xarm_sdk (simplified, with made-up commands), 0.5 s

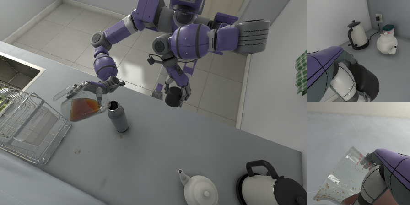R 642 -213 294, 92 36 14, 8 -54 84, 96, tips 15 -17 121, 21 111 121, 4 109 125, -12 108 122. L 440 88 244, 29 2 -96, -22 -97 -9, 65, tips 15 -7 124, 21 -86 125, 4 -88 125, -12 -82 121. Camera 814 129 835, -45 -16 -88, -38 92 2
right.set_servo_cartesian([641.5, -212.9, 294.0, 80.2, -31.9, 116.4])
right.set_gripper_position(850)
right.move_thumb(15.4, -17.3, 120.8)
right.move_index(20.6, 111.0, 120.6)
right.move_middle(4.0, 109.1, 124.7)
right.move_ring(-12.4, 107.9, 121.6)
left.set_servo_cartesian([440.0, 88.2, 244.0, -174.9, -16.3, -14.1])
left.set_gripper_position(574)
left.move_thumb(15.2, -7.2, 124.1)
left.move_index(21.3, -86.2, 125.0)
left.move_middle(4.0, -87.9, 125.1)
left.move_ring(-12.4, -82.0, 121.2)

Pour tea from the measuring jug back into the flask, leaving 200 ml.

right.set_servo_cartesian([641.2, -212.7, 294.9, 80.2, -31.8, 116.5])
right.move_thumb(11.7, 8.0, 124.0)
right.move_index(20.6, 86.2, 126.5)
right.move_middle(5.0, 91.6, 126.8)
right.move_ring(-12.4, 97.7, 123.9)
left.set_servo_cartesian([439.9, 88.3, 244.3, -174.9, -16.3, -14.1])
left.set_gripper_position(438)
left.move_thumb(21.2, -69.2, 101.1)
left.move_index(19.8, -48.5, 116.1)
left.move_middle(5.0, -66.8, 121.1)
left.move_ring(-10.4, -72.7, 119.6)
